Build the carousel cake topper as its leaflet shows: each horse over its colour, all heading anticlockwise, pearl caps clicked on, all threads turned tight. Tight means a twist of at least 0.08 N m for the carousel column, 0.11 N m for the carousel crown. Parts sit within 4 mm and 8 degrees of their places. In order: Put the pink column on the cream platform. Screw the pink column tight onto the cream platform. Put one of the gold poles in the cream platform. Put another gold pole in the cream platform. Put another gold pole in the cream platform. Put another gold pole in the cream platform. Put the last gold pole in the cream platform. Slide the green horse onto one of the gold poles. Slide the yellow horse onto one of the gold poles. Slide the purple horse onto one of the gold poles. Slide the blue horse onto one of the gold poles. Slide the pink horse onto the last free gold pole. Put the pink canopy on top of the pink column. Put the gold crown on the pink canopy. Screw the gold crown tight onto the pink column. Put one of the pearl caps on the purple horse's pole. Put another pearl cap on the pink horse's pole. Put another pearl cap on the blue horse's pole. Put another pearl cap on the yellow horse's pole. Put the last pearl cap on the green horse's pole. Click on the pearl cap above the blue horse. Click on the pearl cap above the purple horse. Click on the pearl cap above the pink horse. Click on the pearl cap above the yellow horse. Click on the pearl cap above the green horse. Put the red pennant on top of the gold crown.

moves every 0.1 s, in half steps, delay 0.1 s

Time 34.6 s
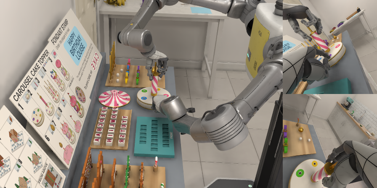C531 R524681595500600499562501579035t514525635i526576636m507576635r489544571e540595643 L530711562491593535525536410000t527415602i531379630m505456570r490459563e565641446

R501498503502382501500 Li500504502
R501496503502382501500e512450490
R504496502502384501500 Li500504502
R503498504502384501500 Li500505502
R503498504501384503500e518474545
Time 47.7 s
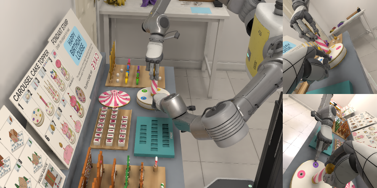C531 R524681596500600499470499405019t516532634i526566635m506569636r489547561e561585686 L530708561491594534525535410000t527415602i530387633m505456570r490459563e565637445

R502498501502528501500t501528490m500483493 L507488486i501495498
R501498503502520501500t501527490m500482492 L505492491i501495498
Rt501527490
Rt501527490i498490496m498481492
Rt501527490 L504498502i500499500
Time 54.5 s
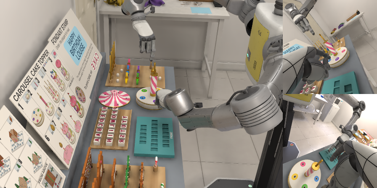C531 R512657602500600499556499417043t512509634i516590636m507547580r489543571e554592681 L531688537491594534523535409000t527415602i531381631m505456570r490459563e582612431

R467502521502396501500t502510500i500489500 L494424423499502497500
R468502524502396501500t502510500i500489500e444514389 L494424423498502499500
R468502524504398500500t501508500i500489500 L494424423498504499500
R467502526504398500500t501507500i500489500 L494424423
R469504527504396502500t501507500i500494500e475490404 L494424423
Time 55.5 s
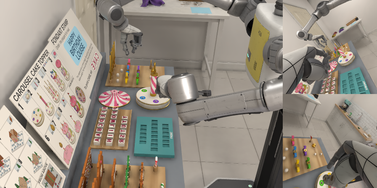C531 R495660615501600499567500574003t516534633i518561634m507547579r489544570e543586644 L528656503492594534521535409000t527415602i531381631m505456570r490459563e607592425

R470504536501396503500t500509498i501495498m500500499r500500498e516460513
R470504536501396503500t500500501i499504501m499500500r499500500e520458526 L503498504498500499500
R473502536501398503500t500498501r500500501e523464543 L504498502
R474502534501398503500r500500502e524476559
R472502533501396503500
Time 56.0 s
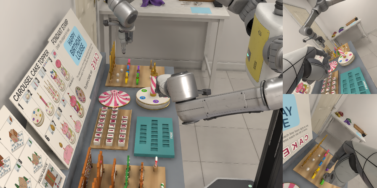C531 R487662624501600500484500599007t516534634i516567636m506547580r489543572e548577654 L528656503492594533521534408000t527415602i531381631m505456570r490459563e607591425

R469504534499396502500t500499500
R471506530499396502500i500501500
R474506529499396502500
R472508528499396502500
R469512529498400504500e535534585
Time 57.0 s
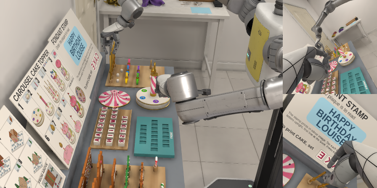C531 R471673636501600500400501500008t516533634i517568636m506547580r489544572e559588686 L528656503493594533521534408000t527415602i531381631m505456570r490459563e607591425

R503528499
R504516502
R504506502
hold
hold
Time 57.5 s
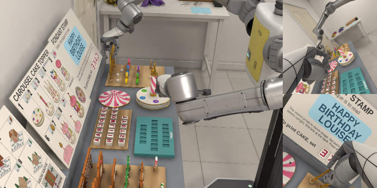C531 R471677636500600500400500500008t516533634i517568636m506547580r489544572e558590686 L528656503492594533521534408000t527415602i531381631m505456570r490459563e607591425

hold
hold
hold
R502498501 L503498504
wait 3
Rt500504500i500496500
Rt501505500i501495500 L504496502
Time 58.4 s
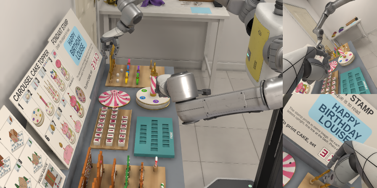C531 R471677636500600500400500500008t516533634i517567636m506547580r489544572e558590686 L528656503492594533521534408000t527415602i531381631m505456570r490459563e607591425

Rt501505500i501494500
R504498502t501505500i501494500
Rt501504500i500495500
Rt501504500i500494500
Rt500502499i500497499
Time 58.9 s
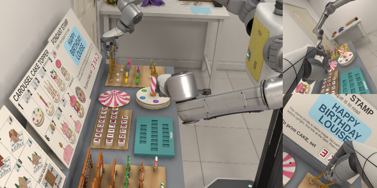C531 R471677636500600500400500500000t517539635i517560636m506547580r489544572e558590686 L528656503492594533521534408000t527415602i531381631m505456570r490459563e607591425

Rt500506498i501493497m500500499r500500498
Rt501510496i502489495m501500496r500500497
Rt502514495r500500497
Rt502516495i502490496m500500497r500500497
Rt501514496i502488496m500500497r500500497
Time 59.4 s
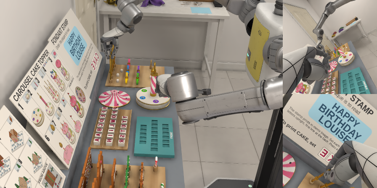C531 R471677636500600500400500500000t517541634i518559636m507547576r489544568e558590686 L528656503492594533521534408000t527415602i531381631m505456570r490459563e607591425

Rt501513497i502486496m500500497r500500497
Rt501511497m500500497r500500497
Rt501512496m500500497r500501497
R504484502t501513496i503486495m500500497r500501497
R504460502t501513496m500500497r500501497
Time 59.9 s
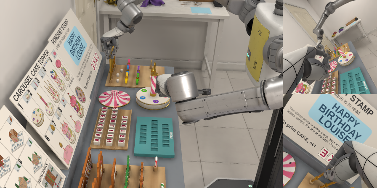C531 R471676636500600500400500500000t517541635i518559636m507547571r489545563e559590686 L528656503492594533521534408000t527415602i531381631m505456570r490459563e607591425

R503440499t501513496m500501497
R504434500t501513496r500501498 L504498502
R512444495t501513496m500501498
R526464484502500501500t501513496r500502499
R547480461501500503500t501513496e507468490
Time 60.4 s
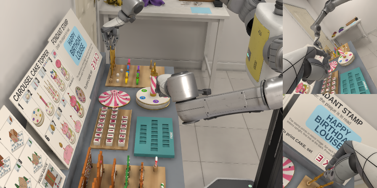C531 R473663634500600500400500500000t517541635i519558636m507548568r489546560e562583687 L528656503492594533521534408000t527415602i531381631m505456570r490459563e607591425

R573486436502500505500t501513496e508458484
R587488416501500507500e502458474
R594488404499500506500e495462466
R594492400500500504500
R590494398500498504500
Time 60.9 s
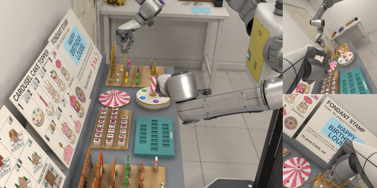C531 R494660613494600500400494500000t517541635i519558636m507549567r489547560e563573681 L528656503492594533521534408000t527415602i531381631m505456570r490459563e607592425

R587494396500498504500
R587496396500500504500
R591496400502500505500
R595498411502500505500e472476409
R588500433e480480420
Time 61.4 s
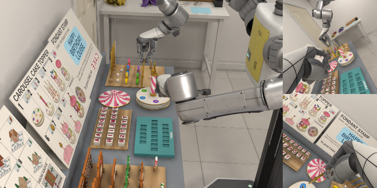C531 R516659588488599500401488500000t517541635i519558636m507549567r489547560e556566662 L528656503493594533521534408000t527415602i531381631m505456570r490459563e607591425

R572502460501500503500
R547502483
R521500497
hold
hold
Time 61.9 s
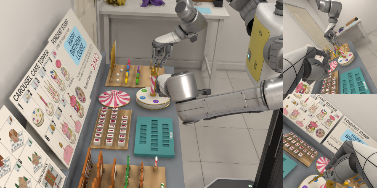C531 R526660582487599501401487500000t517541635i519558636m507548567r489547560e555564654 L528656503492594533521534408000t527415602i531381631m505456570r490459563e607591425

hold
R502510501500500496500
R501520503502500492500
R498528504501500489500
R499528502501500489500
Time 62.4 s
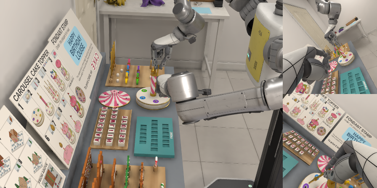C531 R526663582492600501400492500000t517541635i519558636m507549567r489547560e553567654 L528656503492594533521534408000t527415602i531381631m505456570r490459563e607591425

R501526503
R504520502
R504516502
R504516502
R502520501
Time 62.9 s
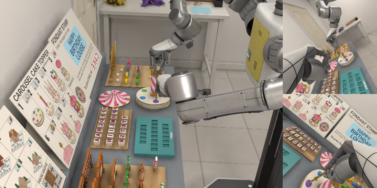C531 R526669582495600502400495500000t517541635i519558636m507548567r489547560e551571653 L528656503492594533521534408000t527415602i531381631m505456570r490459563e607591425

R501524503
R503526504t504513496i501487495
R504526502
R504516502t504513496
Rt504513496
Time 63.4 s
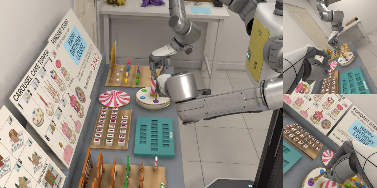C531 R526675582495600502400495500000t517541635i519559636m507549567r489547560e548575651 L528656503492594533521534408000t527415602i531381631m505456570r490459563e607591425

Rt504513496
Rt504513496
Rt504512496
Rt504512496
Rt504512496
R501500503t504512496
Rt504512496
Rt504512496
Rt504512496
Rt504512496
Rt502506498i500493497
Rt500500501i500499500
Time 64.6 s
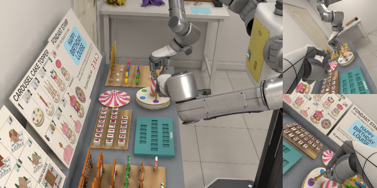C531 R525675582494600502400494500000t517541635i518559636m507549567r489547560e548575652 L528656503492594533521534408000t527415602i531381631m505456570r490459563e607591425

Rt500499500i500501500
hold
Rt500500499i500501499
Rt500499500i500501500
Rt499495500i500505500m500500501
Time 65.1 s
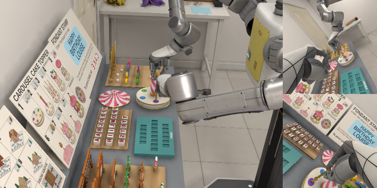C531 R525676582494600502400494500000t517539635i518561636m507549567r489547560e548575652 L528656503492594533521534408000t527415602i531381631m505456570r490459563e607591425

Rt499492499i499508499m500500502r500498505
Rt499493499i498507499m500499508
Rt499497500m500499505r500499506
Rm500499508r500499506
Rm500500506r500499505
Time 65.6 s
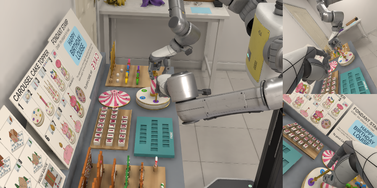C531 R525676582494600502400494500010t515532634i517569636m507547574r489545567e548575652 L528656503492594533521534408000t527415602i531381631m505456570r490459563e607591425

R504486502r500499504
R504466502r500499502
R497454505m500500501e520468510
R487458512
R466464523
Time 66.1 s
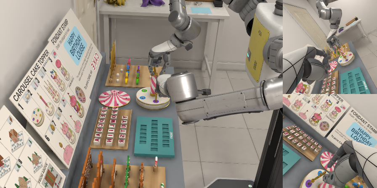C531 R524668583494600502400494500010t515532635i516569635m507547580r489543571e552570654 L528656503492594533521534408000t527415602i531381631m505456570r490459563e607592425

R438464543
R416466563499500497500
R406472580
R408480592497500496500i500499500
R413492600
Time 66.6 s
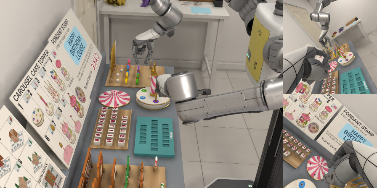C531 R503661598497600502400497500010t515532635i516569636m507547580r489543571e558571671 L528656503492594533521534408000t527415602i531381631m505456570r490459563e607592425

R423504607498500499500e522528563
R429512612498500499500
R435516615498500499500
R438520617498500499500
R440518613498500499500
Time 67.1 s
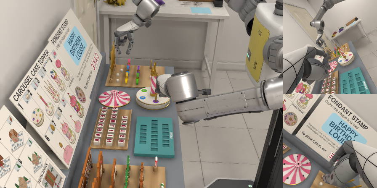C531 R486664623499600501400499499009t515532635i517569636m507547580r489543571e563577684 L528656503492594533521534408000t527415602i531381631m505456570r490459563e607591425

R442516605
R449516586
R458520564500500500500
R472528542
R488536519e487524495
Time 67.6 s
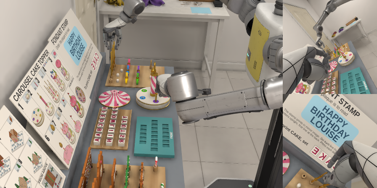C531 R472670646501600500400501499009t515532635i517569636m507547580r489543571e565589693 L528656503492594533521534408000t527415602i531381631m505456570r490459563e607591425

R500536504e488514492
R503530499
R504520500
R504510502
hold
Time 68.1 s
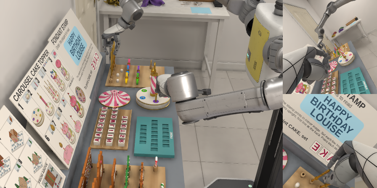C531 R471677647500600500400500499009t515532635i517569636m507547580r489543571e563591692 L528656503492594533521534408000t527415602i531381631m505456570r490459563e607592425

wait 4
R503498499
hold
hold
R504498502
hold
Rt501503500i500498500
R504498502t501506500i500495500
Rt501506500i500495500
